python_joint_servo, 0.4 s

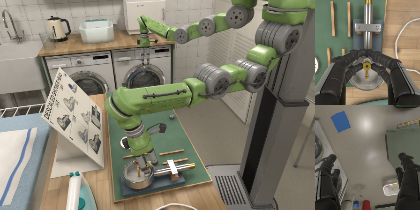R joints 36 67 -13 51 131 133 5, 580 -562 86, 0 0 -100, 0 100 0, 126, tips 18 -74 147, 18 74 147, -18 74 147, -18 -74 147. L joints 28 43 42 14 115 149 13, 547 456 94, -25 -6 -97, -21 98 0, 0, tips 18 5 146, 18 -8 146, -18 -16 146, -18 15 146. Torso joints 743. Base. Camera 524 994 653, -1 -85 -53, -100 3 -2
right.servo_j([0.633, 1.170, -0.223, 0.892, 2.285, 2.326, 0.080])
right.gripper.move(0.126)
right.move_thumb(0.018, -0.074, 0.147)
right.move_index(0.018, 0.074, 0.147)
right.move_middle(-0.018, 0.074, 0.147)
right.move_ring(-0.018, -0.074, 0.147)
left.servo_j([0.480, 0.759, 0.726, 0.236, 2.013, 2.594, 0.227])
left.gripper.move(0.000)
left.move_thumb(0.018, 0.005, 0.146)
left.move_index(0.018, -0.008, 0.146)
left.move_middle(-0.018, -0.016, 0.146)
left.move_ring(-0.018, 0.015, 0.146)
torso.move(0.743)
base.move(0.000, 0.000, 0.000)

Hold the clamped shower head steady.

left.servo_j([0.480, 0.747, 0.654, 0.302, 2.053, 2.546, 0.266])
left.move_thumb(0.018, 0.002, 0.144)
left.move_index(0.018, -0.005, 0.145)
left.move_middle(-0.018, -0.011, 0.145)
left.move_ring(-0.018, 0.010, 0.145)
